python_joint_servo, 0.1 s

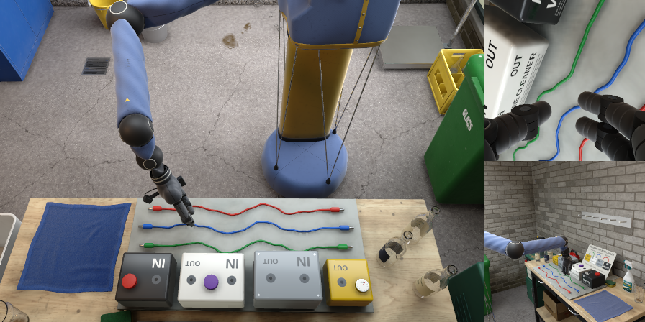R joints 70 71 -74 88 -63 6 -99, 813 -577 148, 31 31 -90, -84 -35 -41, 27, tips 0 -26 177, 15 24 178, -15 24 178. Torso joints 872. Base. Camera 1317 -385 1283, -53 -1 -85, 2 100 -2
arm.servo_j([1.215, 1.237, -1.296, 1.533, -1.107, 0.105, -1.729])
arm.gripper.move(0.027)
arm.move_thumb(0.000, -0.026, 0.177)
arm.move_index(0.015, 0.024, 0.178)
arm.move_middle(-0.015, 0.024, 0.178)
torso.move(0.872)
base.move(0.000, 0.000, 0.000)

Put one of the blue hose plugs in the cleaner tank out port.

arm.servo_j([1.282, 1.202, -1.419, 1.465, -1.131, 0.116, -1.678])
arm.gripper.move(0.028)
